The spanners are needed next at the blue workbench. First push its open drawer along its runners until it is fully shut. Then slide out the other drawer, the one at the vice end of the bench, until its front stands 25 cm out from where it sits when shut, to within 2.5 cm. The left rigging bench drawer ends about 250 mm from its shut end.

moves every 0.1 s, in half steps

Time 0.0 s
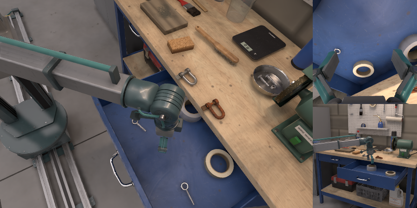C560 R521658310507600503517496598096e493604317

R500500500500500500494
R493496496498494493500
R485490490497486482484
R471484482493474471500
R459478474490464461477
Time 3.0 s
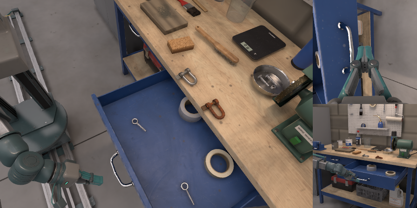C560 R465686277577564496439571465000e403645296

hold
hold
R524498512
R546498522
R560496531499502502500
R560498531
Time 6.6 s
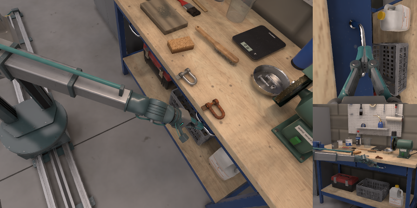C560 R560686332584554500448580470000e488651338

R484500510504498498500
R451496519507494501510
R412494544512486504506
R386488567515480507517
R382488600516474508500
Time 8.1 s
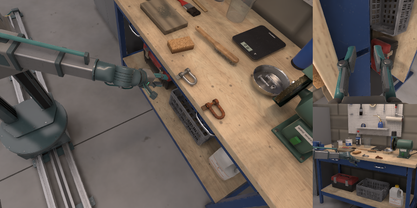C560 R521683387570560540448580470034e457645366

hold
hold
hold
R500500500 B498500500
B491500500
B480500500
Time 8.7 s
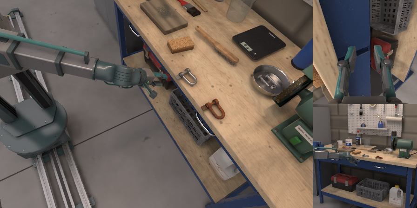C560 R520683389569560540448580470034e456645368

B469500500
R497498503500500500500 B460500500
R499500502 B451500500
B444500500
B438500500
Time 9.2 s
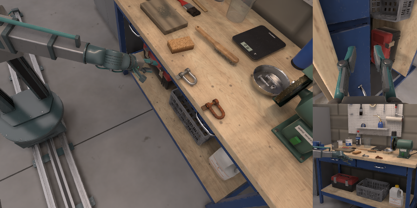C560 R509683407569560540448580471034e445645387

B434501500
B431501499
B430500499
B431500500
B433500500
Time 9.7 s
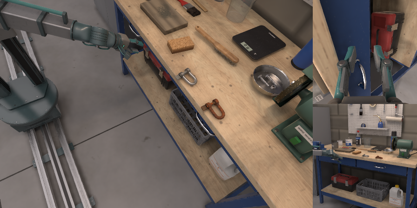C560 R489683441569560540448580471034e427645418

B437500500
B443500500
B450500500
B457500500
B466500500
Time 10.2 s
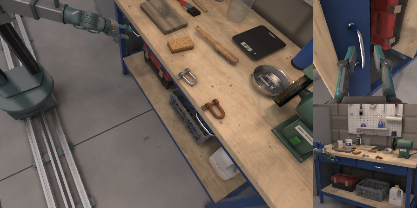C560 R475683465570560540448580471034e412645443

B476500500
B487500500
hold
hold
hold
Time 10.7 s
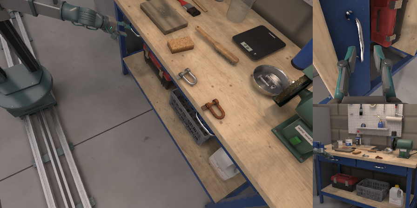C560 R473683469569560540448580471034e409645449

hold
hold
R517508511
R531516522
R544526531
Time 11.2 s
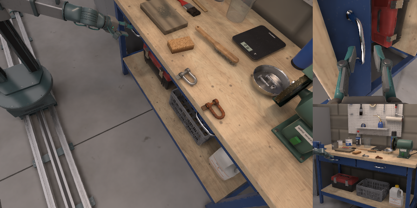C560 R476684471569560540448580471034e411646450

R547530531499498502500
R542530524
R533526519
R520516514
R509508508
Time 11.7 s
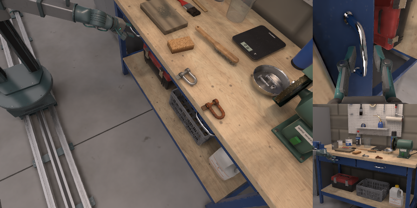C560 R483689475569560541448580470034e419650454

hold
R500502500500500500466
hold
R500500500
hold
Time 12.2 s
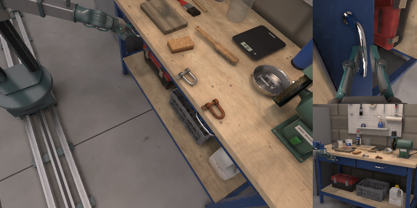C560 R483690476569560541448580470013e419651454

hold
hold
R498502499500502500500
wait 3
R489502494
R482502488
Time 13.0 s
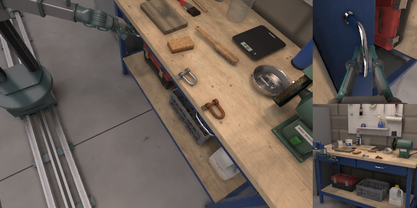C560 R483689476569560540448580469010e419651454

R467502481
R450502472
R431502462
R416502452
R400502442
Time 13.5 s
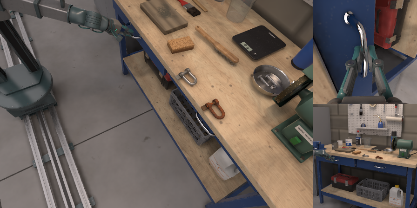C560 R476689471569560541449580469010e412651451

R390502436
R381502431
R376502427
R375502426
R375502426
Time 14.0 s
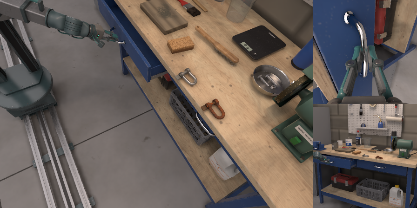C560 R455689459569559541449580469010e391650440

R380502428
R388502435
R403502442
R417502450
R432502460
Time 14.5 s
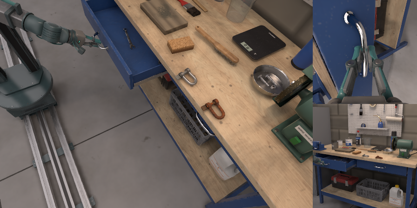C560 R435689448569559541449580469010e372650431

R447502467
R464502478
hold
hold
hold
R500500500500500500500
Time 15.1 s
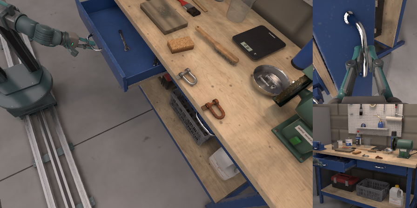C560 R429689444569560541449580469010e367649429

hold
hold
hold
R500500500
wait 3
R500500500500500500523
hold
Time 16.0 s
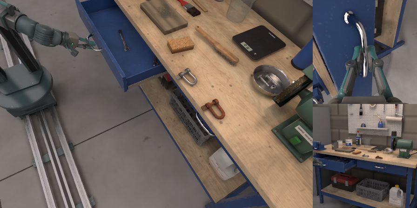C560 R430689444569560541449580469010e367649429

hold
hold
hold
hold
R500500500500500500536
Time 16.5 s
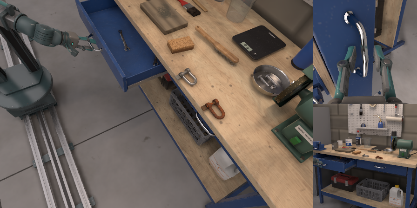C560 R429689445569560541449580469035e367649429

R486490491499502504500
R463474475496502507540
R441454462494502513540
R427436456490502518533
R432428460489502520500
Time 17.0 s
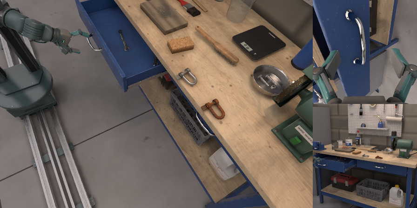C560 R422683440566565539444576468090e362642427

R441432468490502515500
R461450478494502511500
R479472488
R492488494
hold
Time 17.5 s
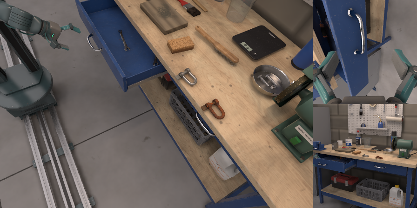C560 R414674435561571535438570465096e356631425

hold
hold
hold
hold
hold
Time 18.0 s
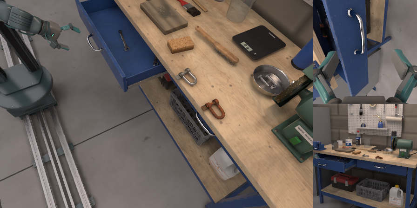C560 R414674435561571535438570465096e356631425

hold
hold
hold
hold
hold
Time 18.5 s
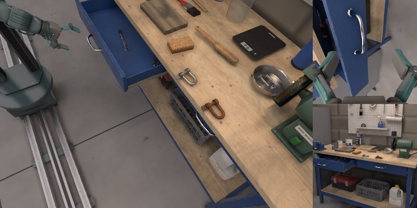C560 R414674435561571535438570465096e356631425

done
